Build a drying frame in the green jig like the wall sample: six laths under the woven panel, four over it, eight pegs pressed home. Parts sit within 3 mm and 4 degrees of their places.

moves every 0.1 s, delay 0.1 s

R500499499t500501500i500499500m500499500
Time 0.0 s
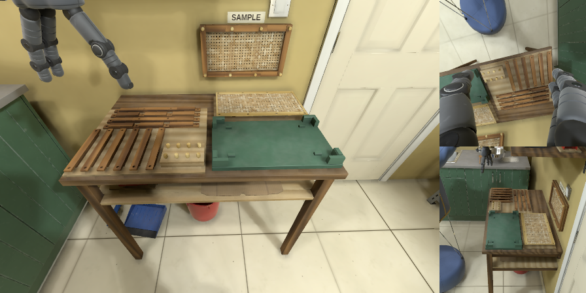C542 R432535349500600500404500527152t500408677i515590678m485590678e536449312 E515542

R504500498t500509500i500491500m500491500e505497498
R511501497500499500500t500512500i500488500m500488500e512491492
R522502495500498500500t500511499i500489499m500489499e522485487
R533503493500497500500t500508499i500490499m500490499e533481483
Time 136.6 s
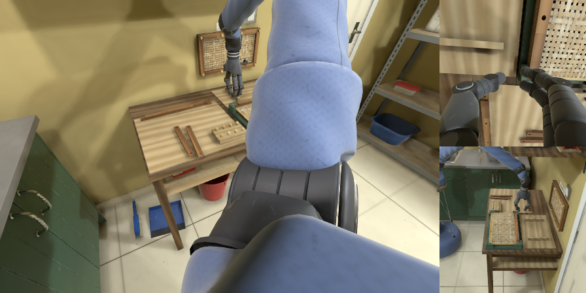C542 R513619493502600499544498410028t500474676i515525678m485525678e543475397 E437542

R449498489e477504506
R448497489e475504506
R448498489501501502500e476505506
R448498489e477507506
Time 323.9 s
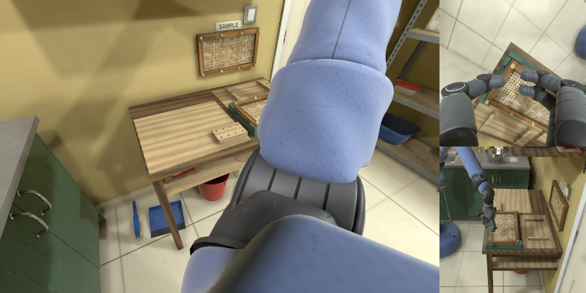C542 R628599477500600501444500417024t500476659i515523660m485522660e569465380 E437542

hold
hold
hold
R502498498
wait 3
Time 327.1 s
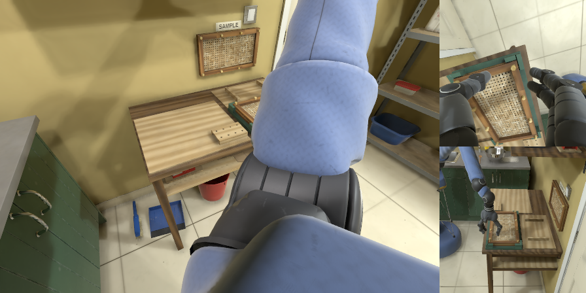C542 R627607477500600501513501401073t500445677i515541678m485540678e562470388 E437542

R499504499501484500500t500512500i500488500m500488500e499515511
R499505499501486501500t500512500i500488500m500488500e501515510
R499507499500488501500t500513500i500489500m500490500e503516510
R499505499500493500500t500513500i500495500m500495500e504513508
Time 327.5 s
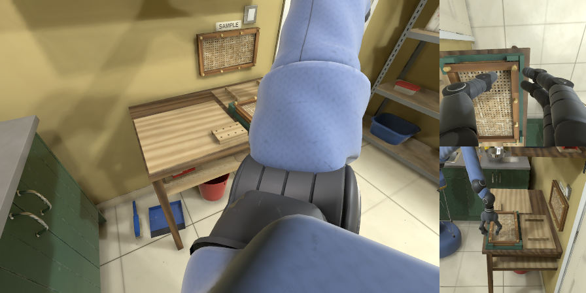C542 R626610477499600501539501408040t500461677i515524678m485524678e558474392 E437542

R499503499500496500500t500513500i500496500m500497500
Rt500506500i500499500m500499500
Rt500503499i500496499m500496499
Rt500505500i500499500m500499500
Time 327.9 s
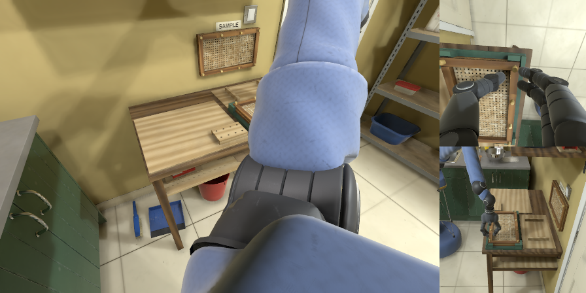C542 R625612478499600501544501410023t500474677i515520678m485520678e558475393 E437542

Rt500504499i500498499m500498499
Rt500501500i500501500m500501500
Rt500502500
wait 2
R503500495
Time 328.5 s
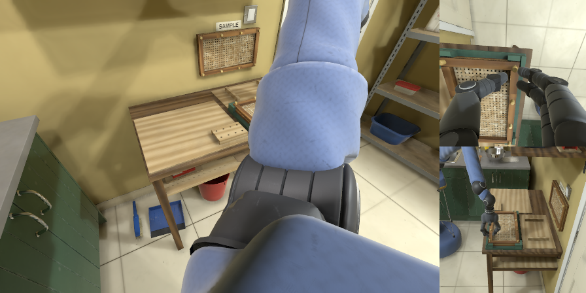C542 R625612478499600501544501410017t500479677i515519678m485519678e558475393 E437542

R506503491
R509506488
R510507487
R508507489
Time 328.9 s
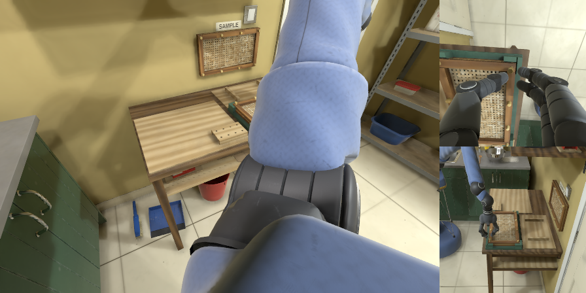C542 R628613475499600501544501410017t500479677i515519678m485519678e558475393 E437542

R505507493
R502507496
R501508498
R500510499
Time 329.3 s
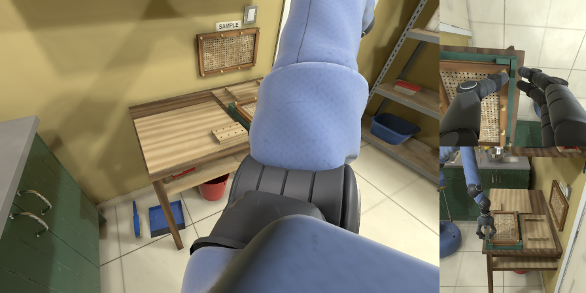C542 R630617472499600501544502410016t500480676i515519678m485519678e560477394 E437542

R500511499
R500512498500500499500t500498501
R501513498t500497502
R501509499
